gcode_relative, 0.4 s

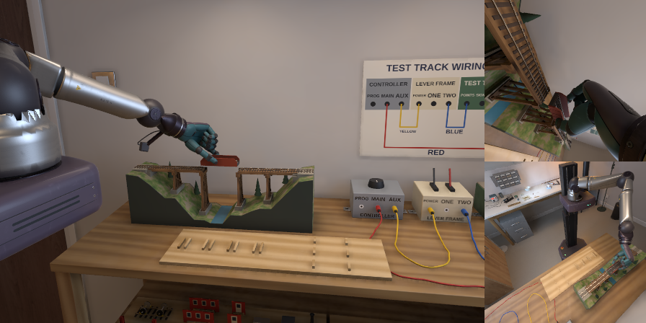R 694 -5 192, 16 -72 -68, 98 22 0, 19, tips 15 23 124, 15 67 126, 7 45 63, -10 43 56, -22 42 51. Base. Camera -330 -554 506, 88 40 -27, 40 -91 -3

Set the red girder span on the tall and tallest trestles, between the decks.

G91 G1 X-0.3 Y-0.8 Z-1.0 A0.0 B0.0 C0.0 S3.5
